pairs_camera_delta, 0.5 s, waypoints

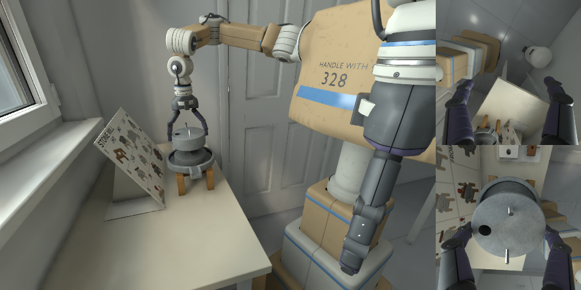R -110 -39 734, 4 90 43, 95 -16 27, 117, tips 0 -67 147, 0 67 147. L 171 79 229, 3 91 42, -67 33 -66, 126, tips 0 73 146, 0 -72 147. Base. Camera 469, -3 -91 -42

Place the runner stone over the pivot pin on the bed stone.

R: position x=+1 y=+10 z=+6 rotation rx=-1.1 ry=-0.1 rz=-0.7 grip=-15 thumb thumb_x=+0 thumb_y=+33 thumb_z=+2 index index_x=+0 index_y=-52 index_z=-1 | L: position x=+0 y=+0 z=+0 thumb thumb_x=+0 thumb_y=+1 thumb_z=+0 index index_x=+0 index_y=-1 index_z=+0 | base forward=+0 left=+0 turn_left=+0.0
